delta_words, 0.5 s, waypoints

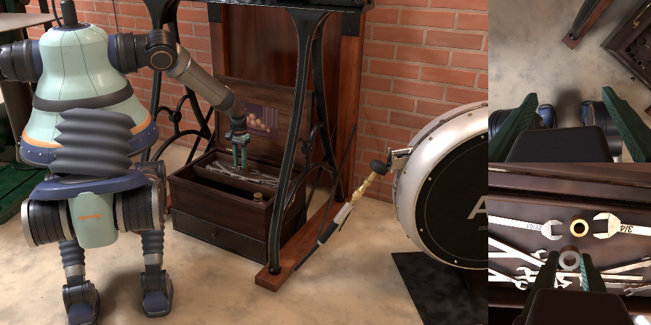R -51 922 1783, -1 100 -5, 83 -2 -56, 27. L -499 611 1669, 0 100 0, 98 0 19, 80. Camera 1182, -2 46 89, 100 4 0

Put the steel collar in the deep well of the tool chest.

R left 21 up 57 near 70 tipaway 0 close 27 L right 0
